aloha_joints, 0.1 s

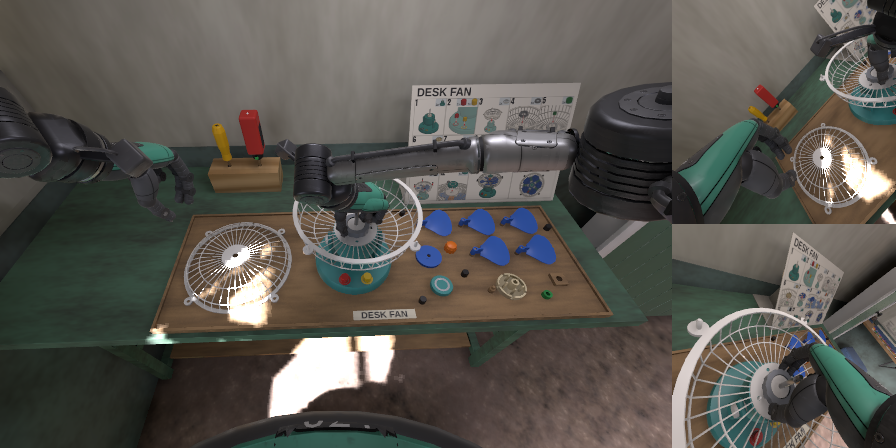R joints 87 16 -106 95 56 -98 133, 468 -39 978, 2 0 -100, 64 -77 1, 49, tips 14 16 125, 23 80 125, 6 79 125, -9 41 57, -21 40 52. L joints 68 86 -69 133 64 -60 40, 410 255 1090, 0 0 -100, -98 22 0, 23, tips 15 -28 124, 24 -66 125, 7 -65 126, -10 -40 66, -21 -39 60. Torso joints 372. Base. Head 0 49. Camera 88 2 1426, 64 0 -77, 0 -100 0
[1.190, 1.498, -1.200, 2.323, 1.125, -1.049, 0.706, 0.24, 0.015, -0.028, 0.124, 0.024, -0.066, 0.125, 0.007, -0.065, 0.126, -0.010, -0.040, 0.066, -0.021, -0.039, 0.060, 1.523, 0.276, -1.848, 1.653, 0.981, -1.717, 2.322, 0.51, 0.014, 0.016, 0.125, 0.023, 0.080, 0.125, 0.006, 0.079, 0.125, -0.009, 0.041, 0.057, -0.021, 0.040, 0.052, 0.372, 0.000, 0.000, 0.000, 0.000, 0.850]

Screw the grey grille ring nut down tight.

[1.193, 1.497, -1.197, 2.325, 1.127, -1.053, 0.707, 0.23, 0.015, -0.028, 0.124, 0.024, -0.066, 0.125, 0.007, -0.065, 0.125, -0.010, -0.041, 0.066, -0.021, -0.039, 0.059, 1.592, 0.386, -1.921, 1.807, 0.876, -1.508, 2.060, 0.52, 0.015, 0.015, 0.125, 0.023, 0.081, 0.125, 0.006, 0.080, 0.125, -0.009, 0.040, 0.059, -0.021, 0.040, 0.053, 0.371, 0.000, 0.000, 0.000, 0.001, 0.849]
